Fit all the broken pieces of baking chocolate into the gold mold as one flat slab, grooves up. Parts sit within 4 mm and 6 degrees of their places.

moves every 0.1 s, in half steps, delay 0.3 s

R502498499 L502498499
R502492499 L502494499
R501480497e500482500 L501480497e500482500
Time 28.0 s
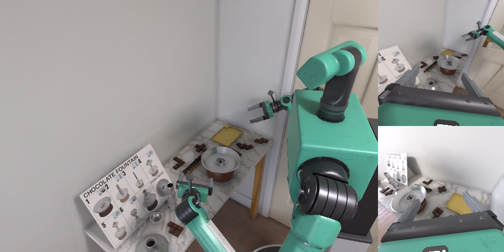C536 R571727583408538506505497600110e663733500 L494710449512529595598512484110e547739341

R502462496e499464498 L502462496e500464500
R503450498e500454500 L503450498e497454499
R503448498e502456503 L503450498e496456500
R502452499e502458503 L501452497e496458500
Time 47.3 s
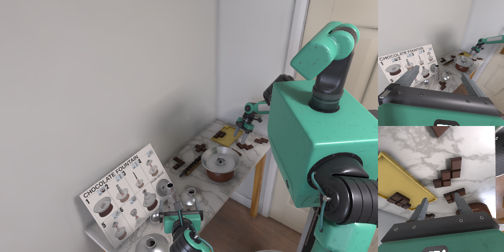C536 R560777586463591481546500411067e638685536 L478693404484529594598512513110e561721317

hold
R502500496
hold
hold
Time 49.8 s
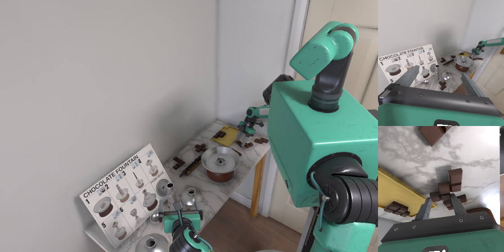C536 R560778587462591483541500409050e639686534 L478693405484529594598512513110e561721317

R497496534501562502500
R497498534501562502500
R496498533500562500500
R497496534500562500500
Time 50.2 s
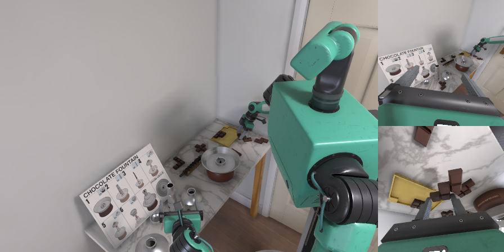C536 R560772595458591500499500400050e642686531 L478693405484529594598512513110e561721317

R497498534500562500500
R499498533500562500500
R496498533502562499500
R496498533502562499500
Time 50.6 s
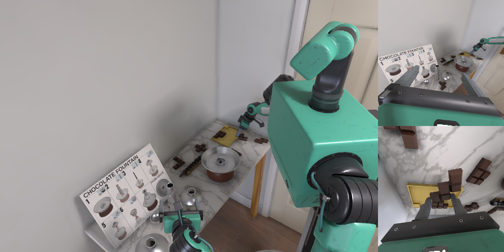C536 R559772603462591519455500411050e640691528 L478693405484529594598512513110e561721317

R497498534500562500500
R499498533500562500500
R496498533500560500500
R496498533500560500500
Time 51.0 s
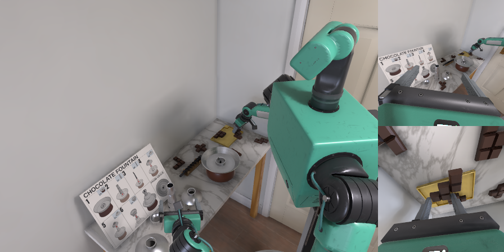C536 R558772609473591532423500436050e635698525 L478693405484529594598512513110e561721317

R497496534502562499500
R497498534502562499500
R496496533500562500500
R496496533500562500500
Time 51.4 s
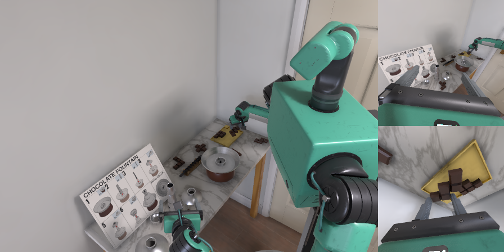C536 R557772617489591540403499476050e623707524 L478693405484529594598512513110e561721317

R496498533502560499500
R496498533502558499500
R497502527500552500500
R499506522500542500500
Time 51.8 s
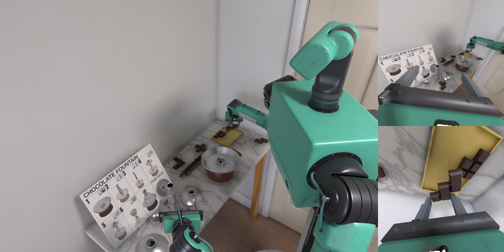C536 R556772626511591540404499528050e602713528 L478693405484529594598512513110e561721317

R499516514502528499500
R500524507503516501500
R500520500501506502500
R501510497
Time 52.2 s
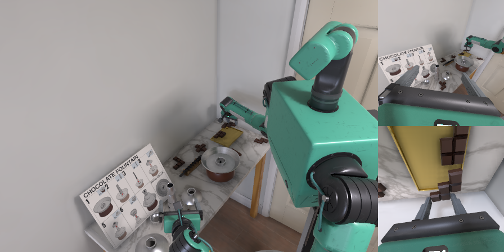C536 R555774632525591534420500560050e588712533 L478693405484529594598512513110e561721317

R502504499
hold
hold
hold
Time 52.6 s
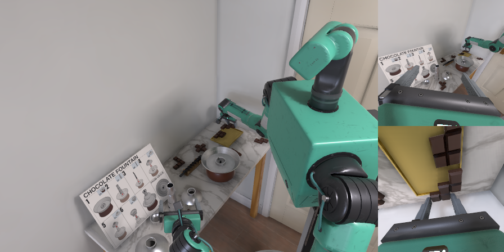C536 R555778632526591533423499563050e586712534 L478693405484529594598512513110e561721316

R502504499
R502510499
R502512499501498502500
R500510500
R502510496
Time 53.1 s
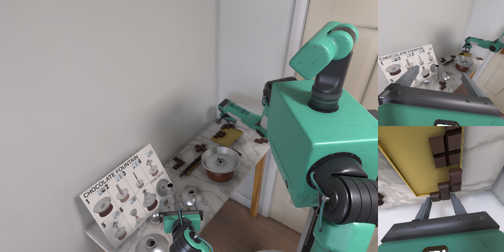C536 R555779633526591533423499563050e586712534 L478693405484529594598512513110e561721317

R501508497
R502508499
R500508500
R500506500
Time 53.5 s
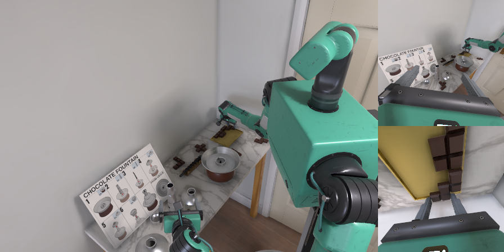C536 R555782633525591534422498563050e585712534 L478693405484529594598512513110e561721317

R500504500
R500502500
hold
hold
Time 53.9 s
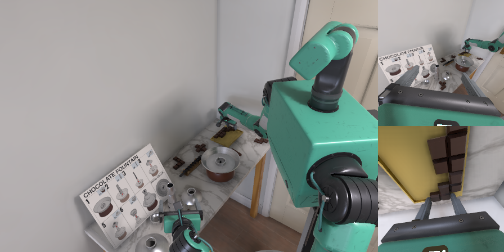C536 R554784633525591534422499563050e584712534 L478693405484529594598512513110e561721317

R502498499500500500510
R502498499500500500507
hold
hold
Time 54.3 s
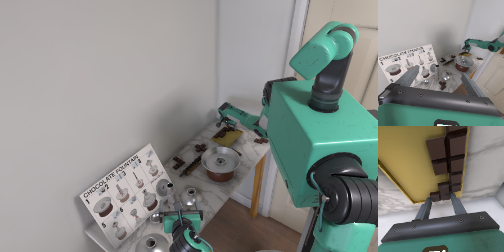C536 R554785633525591534422498563050e584712534 L478693405484529594598512513110e561721317

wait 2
R508472493
R517446485500500500510
R548444458503498498500
R578462431506496494500e599524435
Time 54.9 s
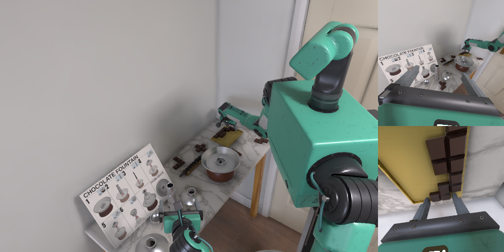C536 R554785633525591534422498563057e584712534 L478693405484529594598512513110e561721317

R597480416506496494500e609520420
R598490415506496494500e603514415
R599498412506496494500e597508409
R597500416508496493500
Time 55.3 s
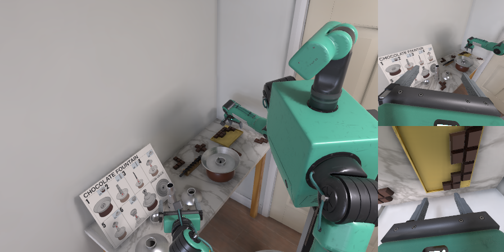C536 R563775625527589536421499561067e598716526 L478693405484529594598512513110e561721316

R584502426506496494500
R567508440504496495500
R543518463502498496500
R522526482
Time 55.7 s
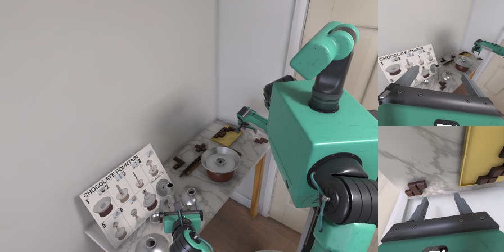C536 R586774605529586542419499558067e623717502 L478693405484529594598512513110e561721317

R508520493
R502514496
hold
R503502498
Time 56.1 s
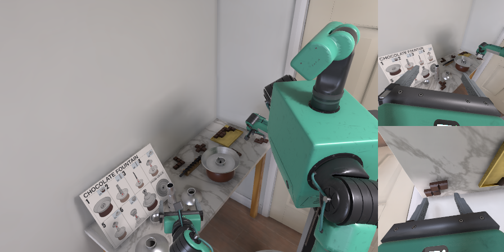C536 R593778598530585544418500557067e626717496 L478693404484529594598512513110e561721317

hold
hold
hold
hold
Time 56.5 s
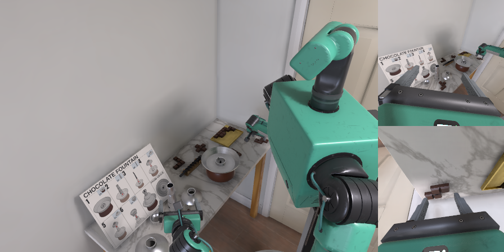C536 R593780597530585544418500557067e626717495 L478693405484529594598512513110e561721317

hold
R501498502
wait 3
R503512501
R505524504502502499500
R505524504
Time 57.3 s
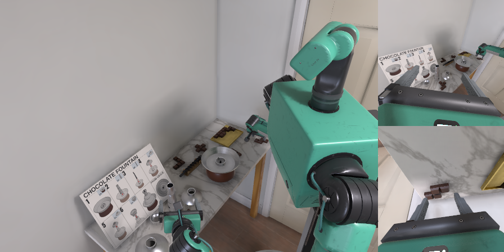C536 R593780598530585544418500557067e626717496 L478693405484529594598512513110e561721317

R501518502
R500512500
hold
R503500498
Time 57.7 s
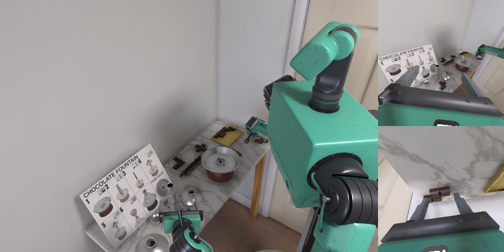C536 R594785599531584544418500558067e624718496 L478693405484529594598512513110e561721317

R503498498500500500479
hold
hold
R502500499
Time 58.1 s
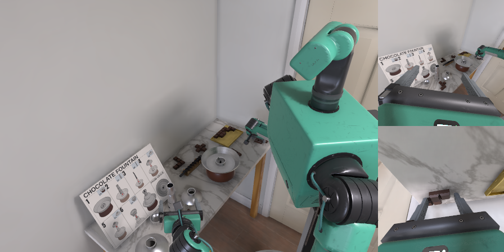C536 R593786599531584544418500558067e623718496 L478693405484529594598512513110e561721317

hold
hold
R497468499e514492504
R487440501
R448432507
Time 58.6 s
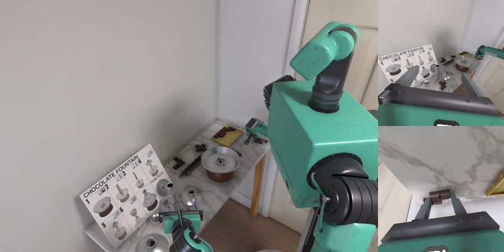C536 R594786599531584544418500558050e623718496 L478693405484529594598512513110e561721317

R407444510500502500500
R378466513500504500500e423522547
R368488517500504500500e409520551
R368498517e401518548
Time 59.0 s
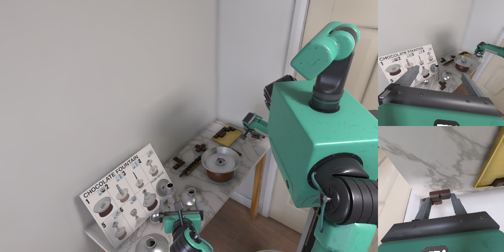C536 R586775599531584544418500558050e624718498 L478692404484529594598512513110e561721317

R367500515500502500500e394512545
R368498512500504500500e391506543
R371498513e390500541
R388502510499502503500e403496531
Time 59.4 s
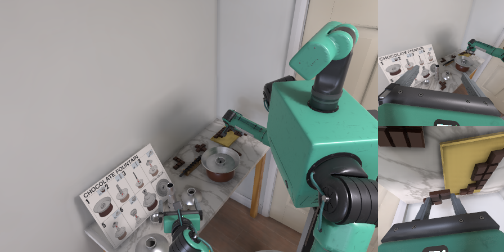C536 R554772604533584543420501560050e599723511 L478693405484529594598512513110e561721317

R412506507e419492524
R445514504500502500500e446494515
R473522502e467496507
R490520499
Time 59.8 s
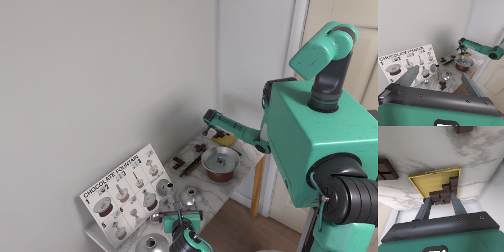C536 R532773606534585542422501562050e582722517 L478693405484529594598512513110e561721317

R499510498
R501504497
hold
hold
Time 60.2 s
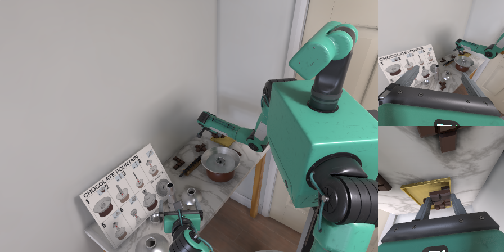C536 R526777607534584541422501563050e574721519 L478693405484529594598512513110e561721317

R503498498
hold
hold
hold
hold
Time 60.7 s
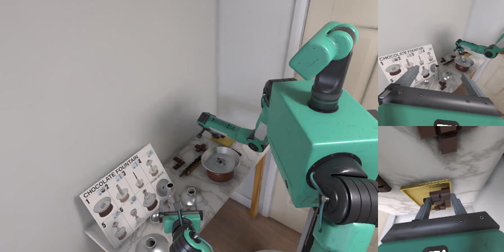C536 R526778607534584541422501563050e574721519 L478693405484529594598512513110e561721317

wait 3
R501506497
R501516497501498502500
R501518497
R502512499
R500508500
R500508500
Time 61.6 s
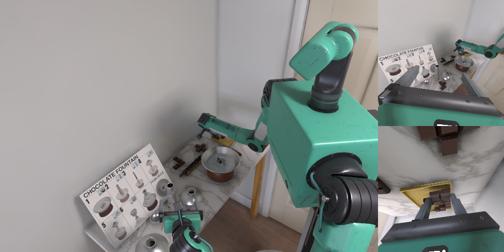C536 R526780607533584542422500562050e574721518 L478693405484529594598512513110e561721317

R501506497
R499504498
hold
R502500499
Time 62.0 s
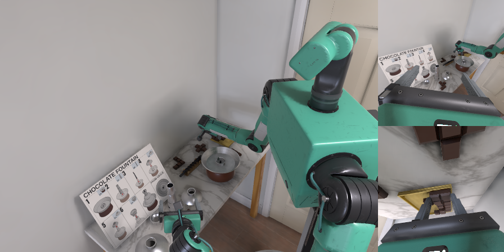C536 R526783607533584542422500562050e573721518 L478693405484529594598512513110e561721317

hold
R503498498500500500510
R503498498500500500507
hold
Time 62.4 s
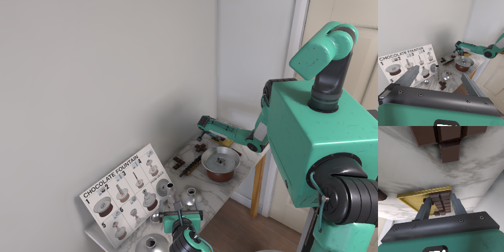C536 R525784607533584542422500562050e573721518 L478693405484529594598512513110e561721317

hold
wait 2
R502470496504500502500
R505446493506500506536
R516450479511496523500
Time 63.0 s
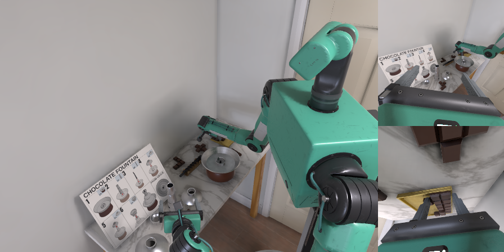C536 R525784607533584542422500562057e573721518 L478693405484529594598512513110e561721317

R528468465518492543500
R537484456515490554500
R535492457507490556500e605508422
R533498458496490556500e598496438
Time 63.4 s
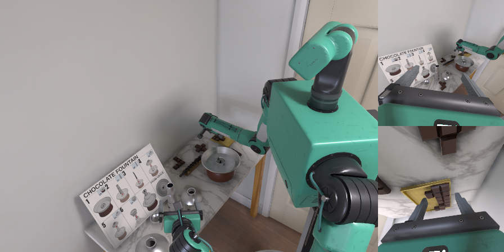C536 R526776605526585546421491561082e579723514 L478693405484529594598512513110e561721317

R533500458486492555500e590488452
R533498458476492551500
R533496458468490544500
R533498458459490538500
